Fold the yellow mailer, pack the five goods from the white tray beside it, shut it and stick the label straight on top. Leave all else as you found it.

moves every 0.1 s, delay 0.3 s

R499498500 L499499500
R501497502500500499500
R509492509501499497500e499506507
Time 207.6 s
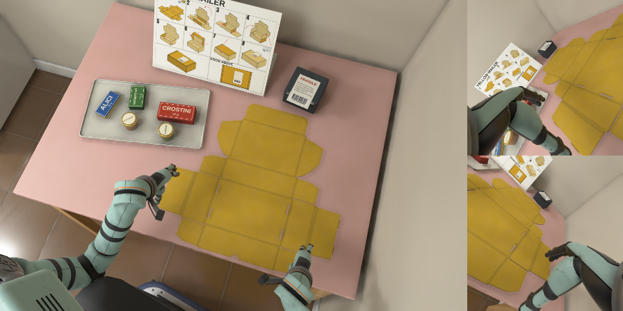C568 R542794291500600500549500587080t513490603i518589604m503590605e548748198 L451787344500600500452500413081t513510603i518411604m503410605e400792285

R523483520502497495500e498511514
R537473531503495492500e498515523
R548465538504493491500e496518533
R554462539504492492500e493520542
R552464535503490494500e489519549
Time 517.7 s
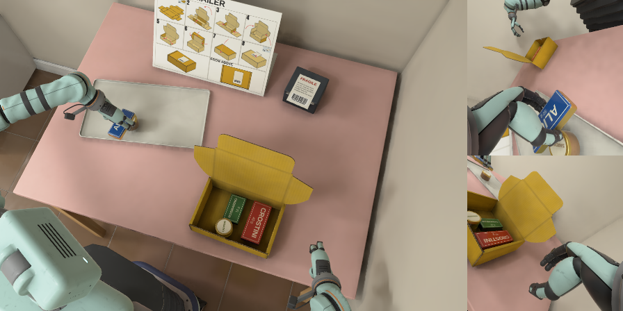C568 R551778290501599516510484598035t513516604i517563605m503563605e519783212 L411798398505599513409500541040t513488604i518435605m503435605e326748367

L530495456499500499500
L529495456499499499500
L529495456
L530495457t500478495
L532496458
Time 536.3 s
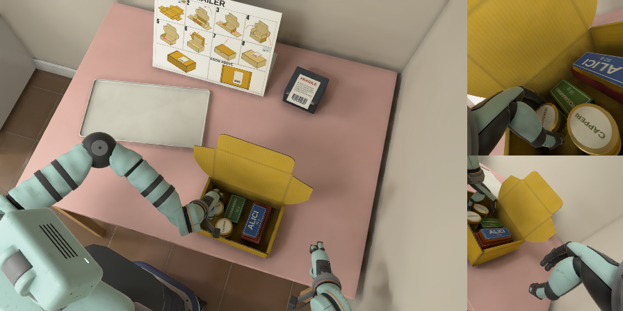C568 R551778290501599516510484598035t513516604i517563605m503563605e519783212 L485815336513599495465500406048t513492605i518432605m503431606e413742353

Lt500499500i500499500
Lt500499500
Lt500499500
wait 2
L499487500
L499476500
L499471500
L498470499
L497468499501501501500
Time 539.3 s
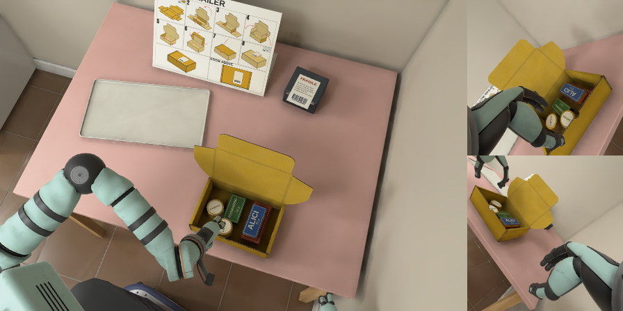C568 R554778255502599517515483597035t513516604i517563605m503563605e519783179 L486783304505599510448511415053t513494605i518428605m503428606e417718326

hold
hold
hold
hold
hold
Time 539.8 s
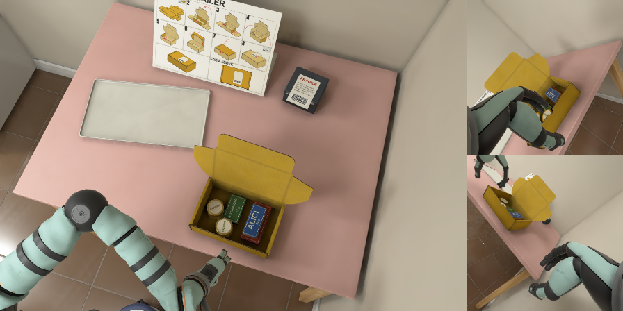C568 R555778234502599517518483597035t513516604i517563605m503563605e518783159 L489783285506599509446511417053t513494605i518428605m503428606e419718310

hold
hold
hold
hold
hold
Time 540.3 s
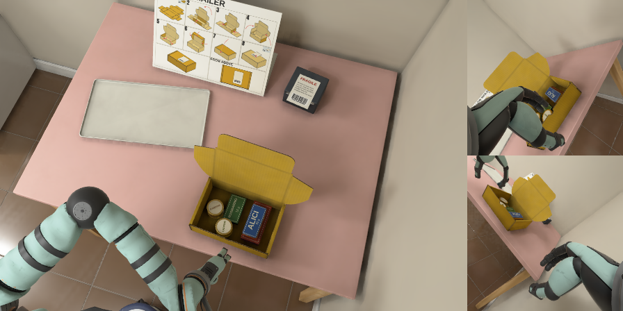C568 R555778235502599517517483597035t513516604i517563605m503563605e518783159 L489783286506599509446511417053t513494605i518428605m503428606e420718309

R497497512501501502500t500499500i500501500 L500491509499499498500t500496500i500505500m501505500
R495495528502501505500 L502484521498498497500
R493494542502502508500 L503480533496497496500t500496500i500505500m500505500
R492494549503503509500e516497535 L503477540495497494500t500496500i500505500m500505500
R491494552503503510500e513500541 L504474543495497493500t500496500
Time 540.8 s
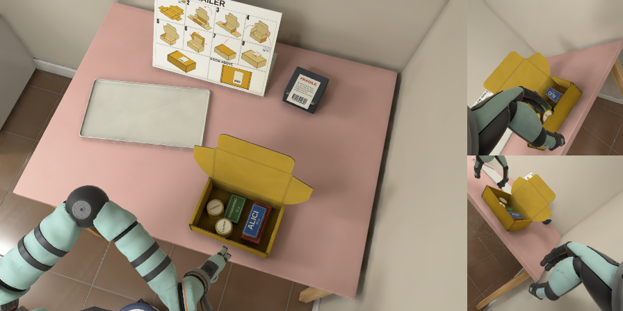C568 R555778238501599517518483597035t513516604i517563605m503563605e519782161 L489782288507599508447511416051t513493605i518429605m503429606e419717310

R491494553504503510500 L504473542496496494500t500496500i500502500
R492494552504503509500 L504473541496496494500t500492499i500505499m500503499
R492495552504503510500 L504474541496496494500t500499500i499500500m500500499
R491494553504503510500e502501548 L505474542495496493500t499500500i500499500m500499500
R491494552504502509500e498501548 L505474543495496493500t500502500
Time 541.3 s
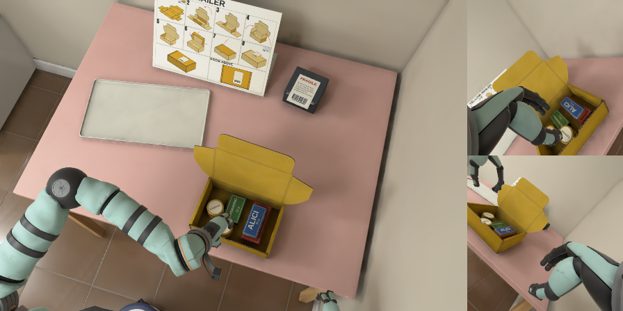C568 R551776264485597521526483595036t513515604i517564605m503563605e527780179 L492770309516599500453508412038t513487605i518436605m504436606e407717320

R492495546504502508500e497500542 L504474543496496493500
R493495536503502506500e496499533 L504474541496497493500
R495496519502502503500 L504475540496497494500
R497497506 L506476540497497495500
L508481539498498496500
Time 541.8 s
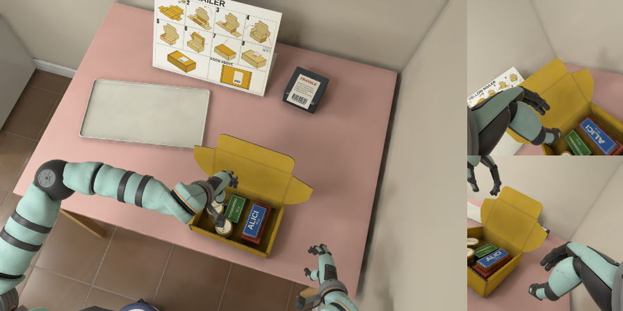C568 R547774292468591527533483593036t513515604i517564605m503563605e528778202 L496756332527596493460504408036t513485604i518437605m504436605e400718325

L510486538499498497500
L510491534
L509494528
L504496515
L500498503
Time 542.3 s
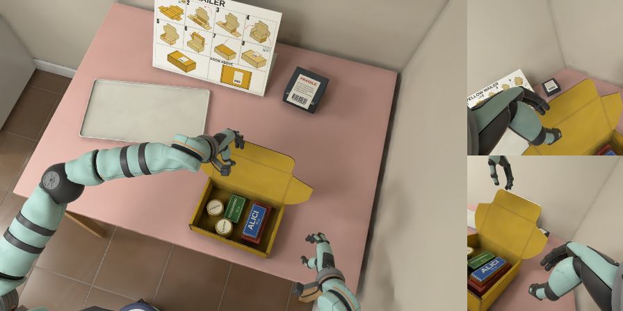C568 R546773297466589529535483592036t513515604i517564605m503563605e528778207 L501745354535593488464501407036t513485604i518436605m504436605e405720322

hold
hold
hold
hold
L498499498
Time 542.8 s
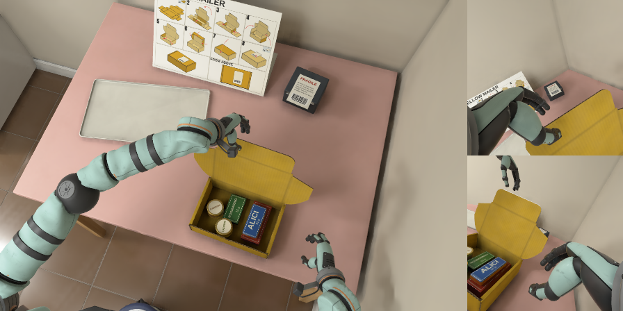C568 R546773297466589529535483592036t513515604i517564605m503563605e528778207 L504744362535593488465502406036t513485604i518436605m504436605e412721318

hold
L497498498
hold
hold
hold
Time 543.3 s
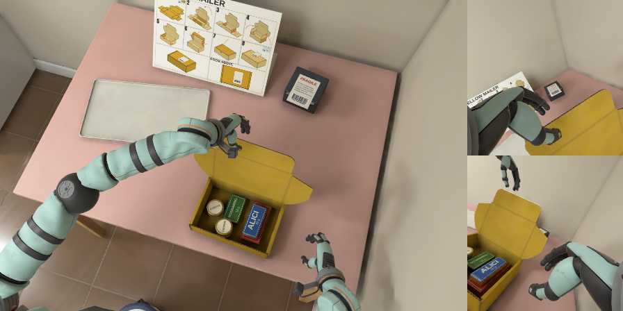C568 R546773297466589529535483592036t513515604i517564605m503563605e528778207 L504744362535593489465502406036t513485604i518436605m504436605e412721318

L501507497
L504515496
L505517496
L504516496
L504515496
L503513497
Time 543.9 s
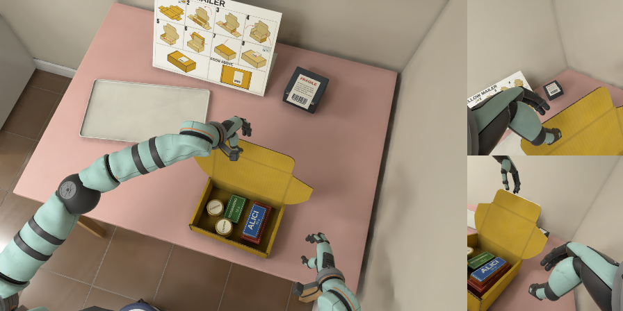C568 R546773297466589529535483592036t513515604i517564605m503563605e528778207 L505747361535593489465502406036t513485604i518436605m504436605e412722318

L501508498
hold
hold
hold
hold
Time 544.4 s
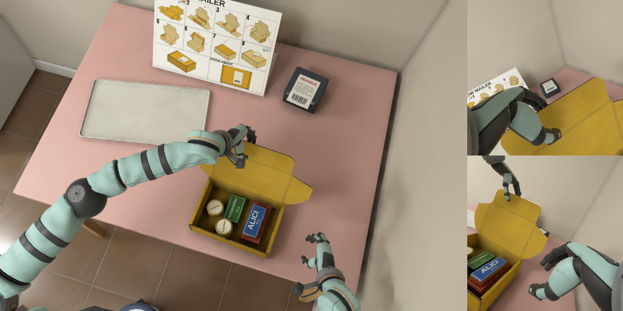C568 R546773297466589529535483592036t513515604i517564605m503563605e528778207 L509755360535593489465502406036t513485604i518436605m504436605e415726317

L497498499
L496498499
hold
L497498499
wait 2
Lt500497500i500502500m500503500
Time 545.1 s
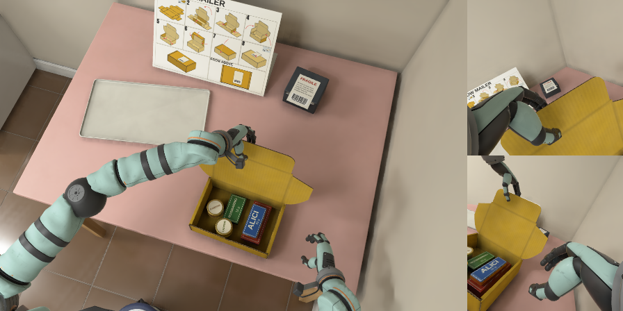C568 R546773297466589529535483592036t513515604i517564605m503563605e528778207 L508755360535593489465502406036t513485604i518436605m504436605e414726317

Lt500495500i500505500m500505500
Lm500505500
Lt500496500i500504500m500505500
Lt500496500i500504500m500505500
Li500504500m500505500
Lt500496500i500504500m500505500
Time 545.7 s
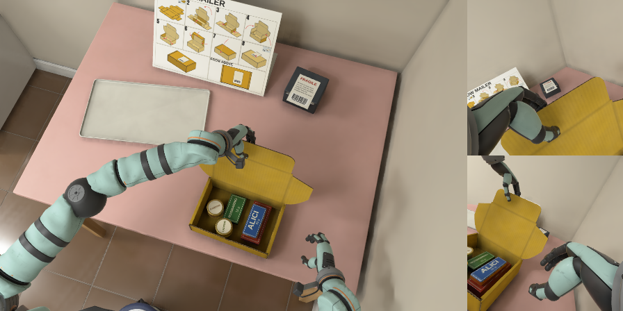C568 R546773297466589529535483592036t513515604i517564605m503563605e528778207 L508755360535593489465502406027t513481604i518441605m504441605e414726317

Lt500496500i500504500m500505500
Lt500496500i500504500m500505500
Lt500496500i500504500m500506500
Lt500496500i500505500m500506500
Lt500496500i500505500m500506500
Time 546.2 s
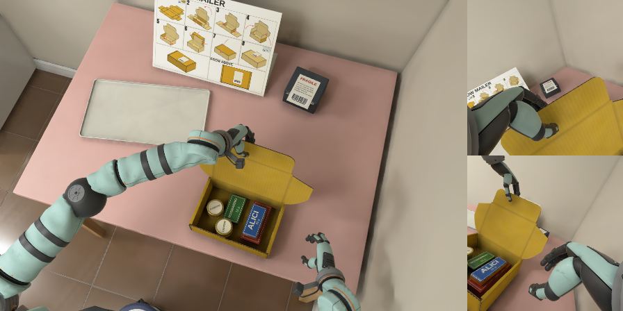C568 R546773297466589529535483592036t513515604i517564605m503563605e528778207 L508755360535593489465502406015t513476604i518447605m504449606e414726317

Lt499496500i500505500m500505499
Lt499496500i500505500
Lt500496500i500505500m500502500
Lt500498499i500501499m500501499
Lt501493497i499504497m500503498
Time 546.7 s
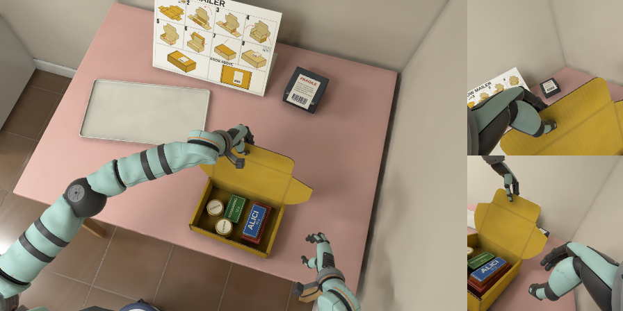C568 R546773297466589529535483592036t513515604i517564605m503563605e528778207 L508755360535593489465502406002t513470604i518454605m504456605e414726317

Lt501488495i499507496m500505497
Lt501487495
hold
Lt501489496
hold
hold
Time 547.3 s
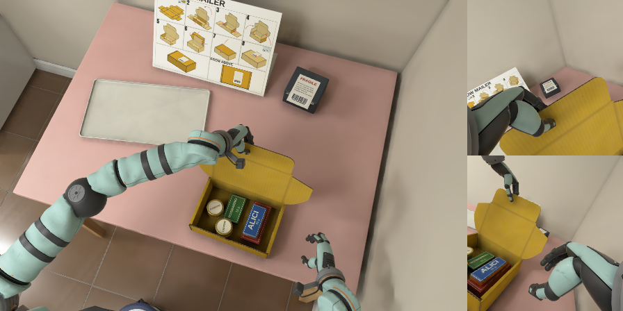C568 R546773297466589529535483592036t513515604i517564605m503563605e528778207 L508756360535593489465502406000t513468604i517456604m503457605e414726317

L495497494506500497500
L493497488512500495500e478497517
L491497485514500495500e478494514
L491498484515500494500e482496511
L493499484516500494500e486499508
L493499484516500494500e490501506
L493500483516501494500e492503505
